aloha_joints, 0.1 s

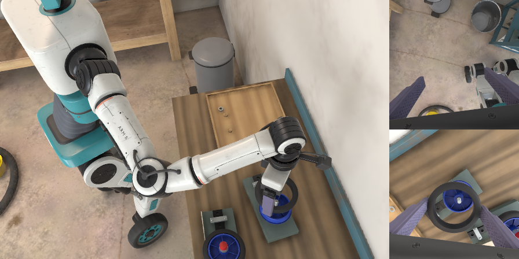R joints -30 74 54 79 -108 109 -140, 277 -680 138, 1 1 -100, -90 -43 -1, 109. L joints -7 120 24 126 -57 85 -137, 319 315 253, 0 0 -100, 0 -100 0, 128. Torso joints 325. Base. Camera -67 -951 994, 27 53 -80, 81 -57 -10
[-0.118, 2.089, 0.427, 2.196, -0.991, 1.485, -2.397, 1.00, -0.523, 1.293, 0.950, 1.380, -1.890, 1.910, -2.449, 0.85, 0.325, 0.000, 0.000, 0.000]

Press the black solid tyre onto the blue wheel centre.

[-0.118, 2.089, 0.427, 2.197, -0.992, 1.485, -2.397, 1.00, -0.530, 1.294, 0.968, 1.350, -1.914, 1.913, -2.486, 0.77, 0.325, 0.000, 0.000, 0.000]
